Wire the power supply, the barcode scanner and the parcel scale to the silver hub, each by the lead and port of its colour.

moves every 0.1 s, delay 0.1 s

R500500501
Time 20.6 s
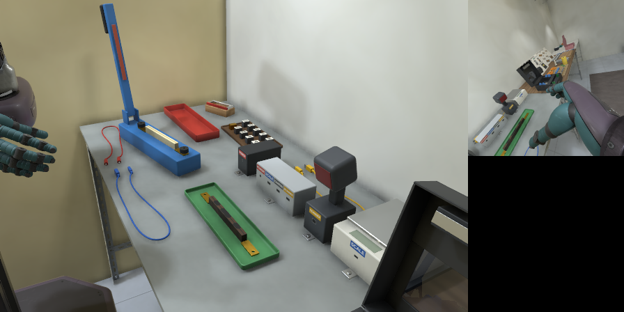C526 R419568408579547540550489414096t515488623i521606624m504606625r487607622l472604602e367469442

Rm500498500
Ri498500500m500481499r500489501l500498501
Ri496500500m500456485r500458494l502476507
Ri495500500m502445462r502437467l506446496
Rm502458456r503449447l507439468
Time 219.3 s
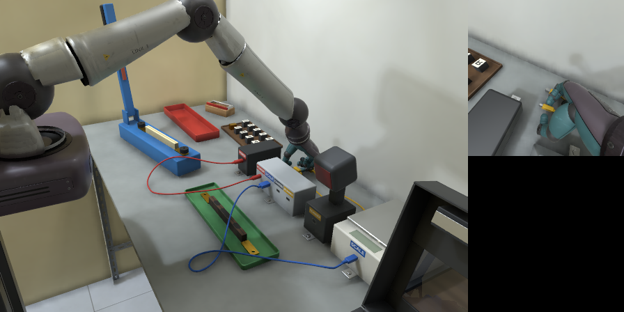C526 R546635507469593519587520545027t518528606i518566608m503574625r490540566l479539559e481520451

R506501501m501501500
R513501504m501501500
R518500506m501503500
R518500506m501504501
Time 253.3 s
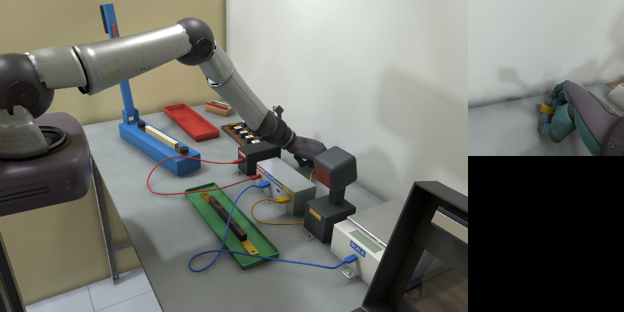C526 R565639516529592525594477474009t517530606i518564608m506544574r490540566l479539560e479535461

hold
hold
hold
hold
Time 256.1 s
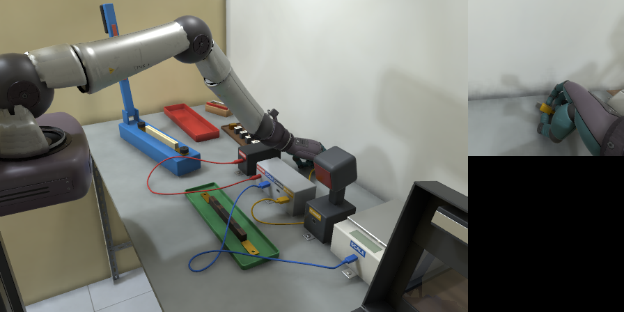C526 R565639515532592524594472482010t517530606i518564607m506544574r490540566l479539560e477534462

Ri500500501
Ri500500501
hold
Ri500499500
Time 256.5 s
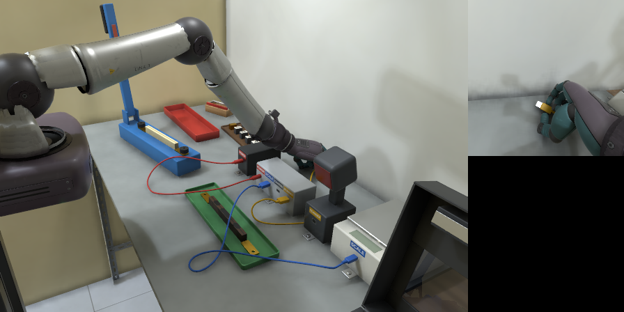C526 R565640515532592524594472482010t517530606i518565608m506544574r490540566l479539560e478534462

Ri500499500
Rt501504501
hold
Rt500504500
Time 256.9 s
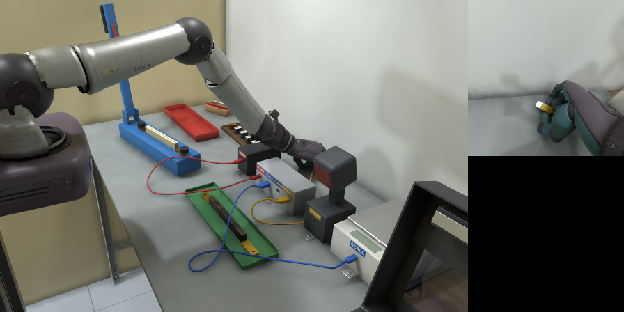C526 R565640515532592524594472482007t518532607i518565608m506544574r490540566l479539560e478534462

Ri500500499
hold
Rt500501500
Rt500498499i500498499
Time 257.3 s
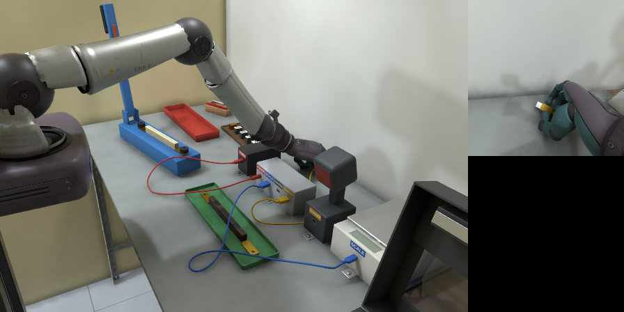C526 R565640515532592524594472482005t517534606i518565608m506544574r490540566l479539560e478535462

Rt501501498i501495498m500500498r500500498l500500498
Rt501502498i501494498m500500497r500500497
Rt500502499i500496499m500500497l501500497
Rt500503499i500497499m500500497r500500497
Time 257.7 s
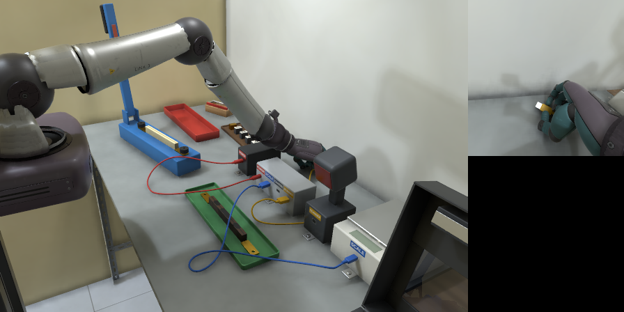C526 R565640515532592524594472482004t518534605i518562607m506544571r490540564l479539558e478534462

R498501498t500504499i501496499m500500497r500500497l501501498
Ri501495499m500500497l500500498
R499503497501500505500t500505498i501494498m500500497r500500497l500500498
R501504498503500510500t500506498m500500497l500500498
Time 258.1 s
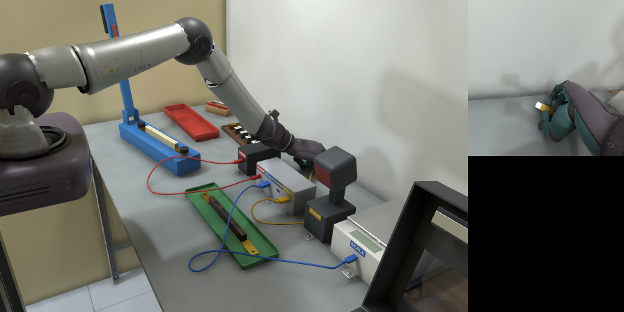C526 R565640515531592524594473482004t518535605i518562607m506544568r491540561l479540555e478534462

R502505498504500514500i501493497m500500497r499500497l500501498
R502506498504500516500m500500497r499501498l500501498
R502506499504500516500
R502505499504499516500
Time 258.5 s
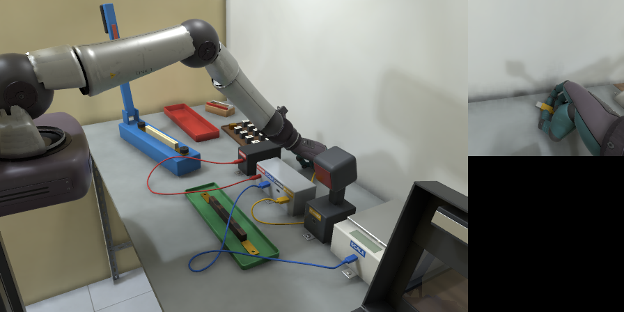C526 R566642515515595527598490481003t518535605i518562607m506544564r490541558l478541553e483536455

R501502498504499511500i501493497m500501499r500501499l500501498
hold
R499501498501500502500
Rt500507497r500501499
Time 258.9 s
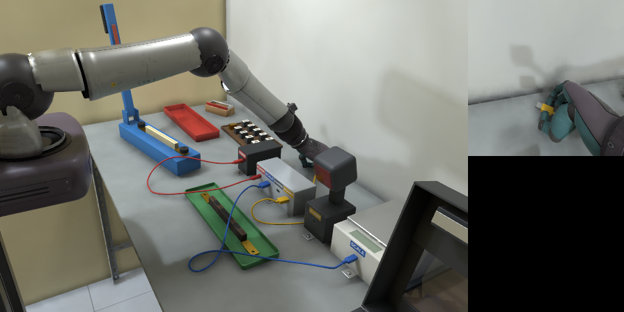C526 R566642516506595530598500481004t518534606i518560606m506545563r490542557l478542551e486538449

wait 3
Rt501513493i502489494m500500501r500500501l501500501
R498499497t501515492i502487494l501499502
R498496497m500500502
R497490497t502516491i503486493r500500501
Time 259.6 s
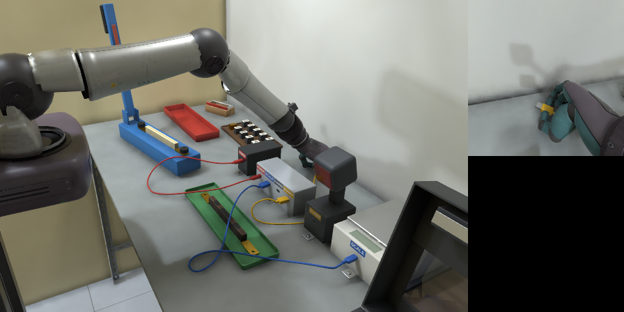C526 R566642516506595530598500481004t518534606i518560607m506545564r490542557l479541552e486538449

R496482497t502517491i503485492
R495472497t502518490i503484491
R494465496
R494464496t502518489i501483489
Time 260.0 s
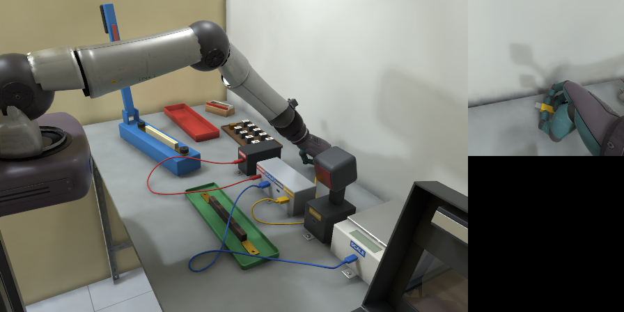C526 R565634515506595530598500481003t517535606i520561608m506545565r490542558l479541553e486530447

R494466496
R495474496t503520488i503481488
R496481497e498497504
Rt503521486i504480487m500500499r500500499
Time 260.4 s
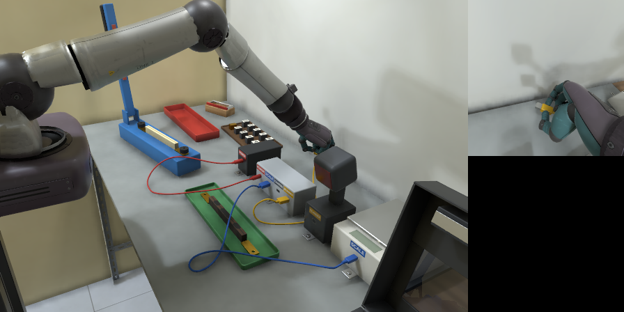C526 R564625514506595530598500481003t517535607i518561608m506545565r490542558l479541553e485522445

R498495499
hold
Rt504522485i504479486l500501499
hold
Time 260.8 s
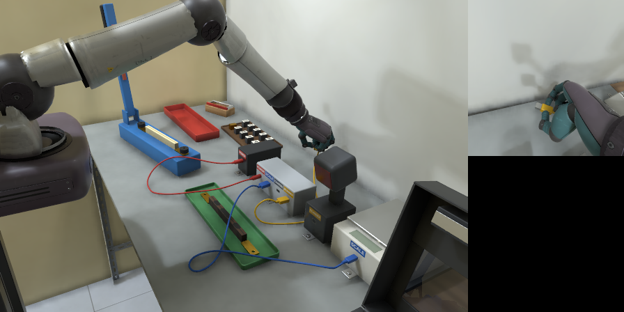C526 R564624514506595530598500481003t517535607i519560608m506545564r490542557l479541553e485521445

Rt504523484i504478485m500500499r500501499
hold
Rt503525483i505478484
hold
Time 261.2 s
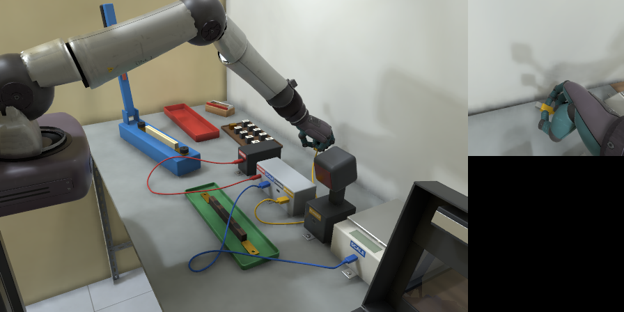C526 R564623514506595530598500481003t518535607i518560608m506545563r490543557l478542552e485521445

hold
hold
hold
hold
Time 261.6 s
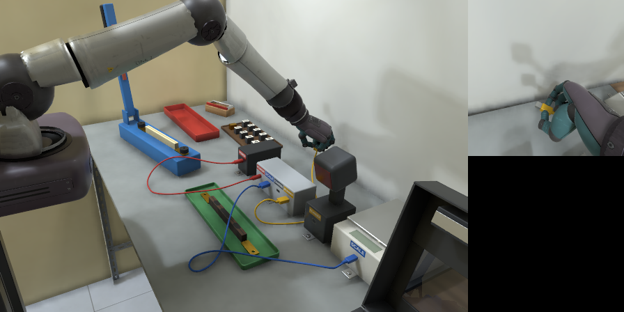C526 R564624514506595530598500481003t518535607i518560608m506545563r490543557l478542552e485521445

R497494496500501500500
R495487492500502500500
R492475486501504500500
R489465480501506500500
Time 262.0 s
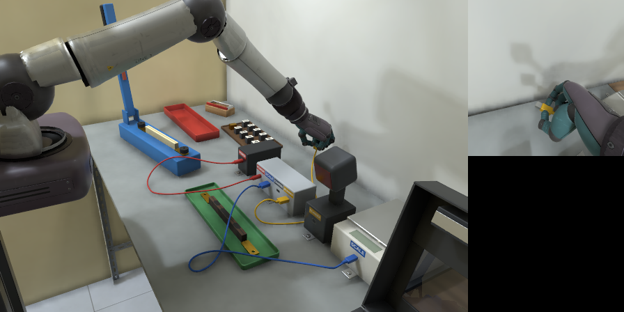C526 R563620513506595530598500479003t518535607i518560608m506545563r490543557l478542552e484517444

R486455474500509500500
R481451468500511500500
R475454461500514500500
R469461454500516500500
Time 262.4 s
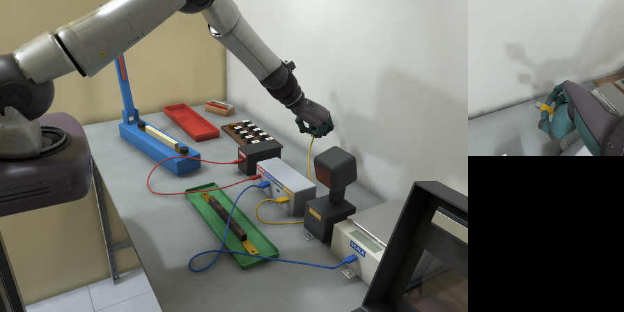C526 R557603501511595530594500466003t518535607i518560608m506545563r490543557l478542552e479501439

R463470447500518500500
R458478442499519500500
R455483438499520500500e471465495
R453486437499521500500
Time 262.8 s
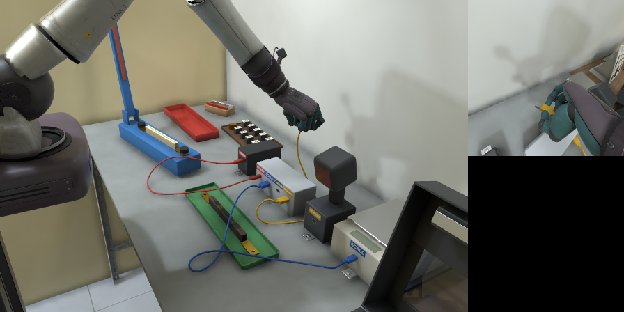C526 R544595483517595526584500446003t518535607i518560608m506545563r490543557l478542552e468485434

R454489435500522500500
R454494434500522500500
R457500433500522500500
R458506432499521500500
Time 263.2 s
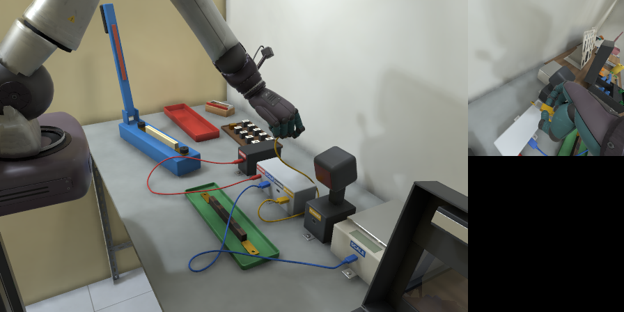C526 R530593461524595522568499427003t518535607i518560608m506545563r490543557l478542552e458475430

R460510432499521500500t502525482i505477484m500500499r499500499l500500499
R462514432499521500500
R470518436500520500500
R479522441500518500500
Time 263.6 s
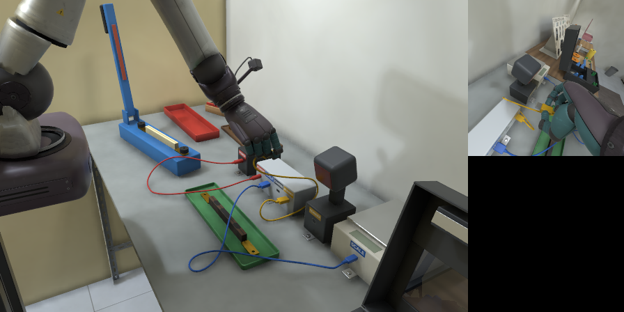C526 R519597442528595516552499415003t517535607i518561608m506545562r490543556l478542551e454472427

R495529450500513501500
R510535460499509501500
R524541471
R533543481
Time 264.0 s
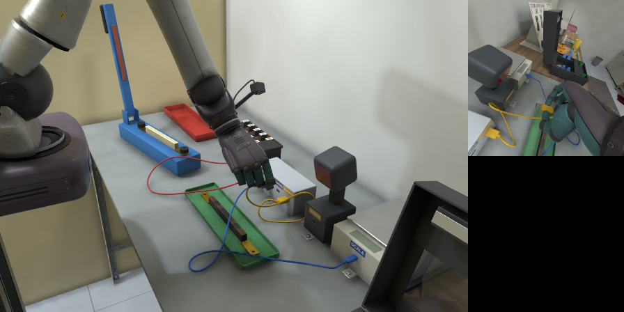C526 R522609427529595512540499409003t516535607i518561608m506545562r489543556l478542551e463478427

R535543489500501499500
R533541496
R529538502
R525535506
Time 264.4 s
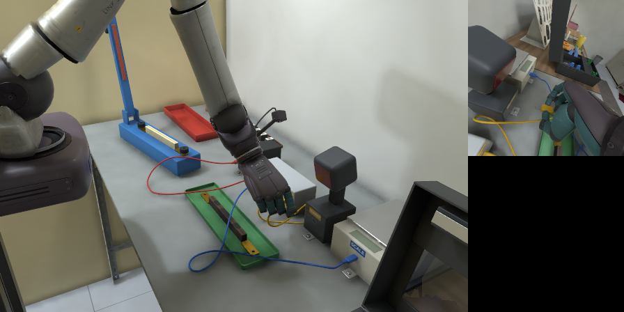C526 R532621426529595511540499408003t516535607i518561608m506545562r489543556l478542551e475490430

R521531507
R518527507
R514521505
R509515504
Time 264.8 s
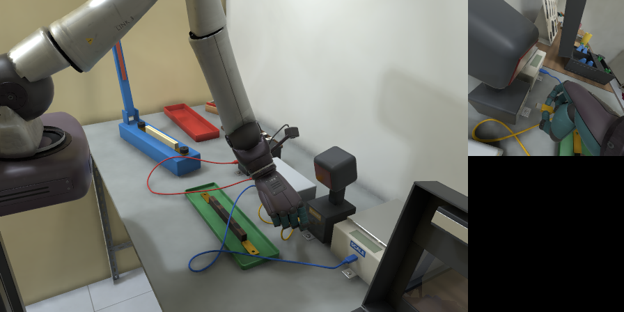C526 R539631429529595511540499408003t516535607i518561608m506545562r489543556l478542551e481500432

hold
R501504500
R500501499
hold
